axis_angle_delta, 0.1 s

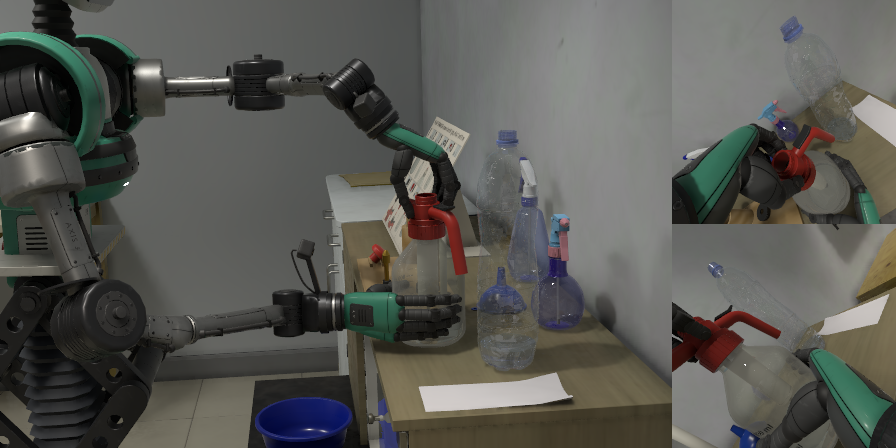R 566 -75 933, 87 49 0, 49 -87 1, 96, tips 17 -16 120, 21 111 121, 4 108 124, -13 106 121, -28 107 101. L 563 -72 1070, 2 -1 -100, -100 5 -2, 33, tips 25 -25 124, 21 -74 125, 3 -72 125, -12 -66 122, -28 -68 110. Base. Camera 363 -1371 1331, 5 98 -21, 100 -6 -5

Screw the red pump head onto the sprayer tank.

right position: 0.4 0.2 0.0; rotation: 0.73 0.04 0.68 0.1; gripper: 9.4; thumb: -0.4 0.7 0.1; index: 0.0 -0.9 0.3; middle: 0.0 -0.2 0.0; ring: 0.0 -0.4 0.1; little: 0.0 -0.2 0.1
left position: -0.2 -0.1 -0.8; rotation: 0.00 0.12 -0.99 8.1; gripper: 1.8; thumb: 0.0 -3.5 -1.4; index: -0.1 2.7 -0.8; middle: 0.2 1.5 -0.6; ring: 0.0 0.0 0.0; little: 0.0 0.0 0.0
base: 0.0 0.0 0.0
